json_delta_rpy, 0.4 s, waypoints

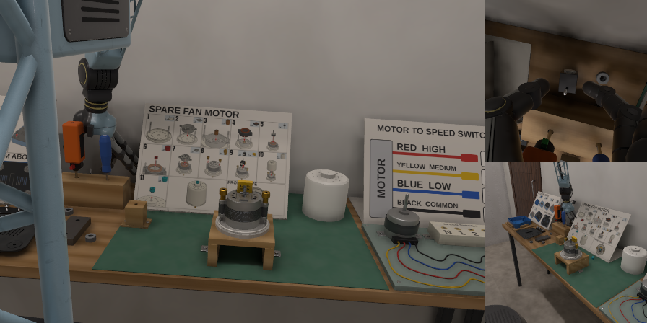R 838 236 863, 16 18 -97, 21 -97 -14, 47, tips 0 -36 176, 30 124 158, 0 34 178, -30 124 157. Base. Camera -286 -278 1285, 95 6 -32, 9 -99 6

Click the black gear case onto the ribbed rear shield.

{"arm": {"position": {"x": -1.0, "y": 0.8, "z": -42.0}, "thumb": {"thumb_x": 0.0, "thumb_y": -0.5, "thumb_z": 0.1}, "index": {"index_x": 0.0, "index_y": 1.6, "index_z": -0.8}, "middle": {"middle_x": 0.0, "middle_y": 0.7, "middle_z": 0.2}, "ring": {"ring_x": 0.0, "ring_y": 0.0, "ring_z": 0.1}}}
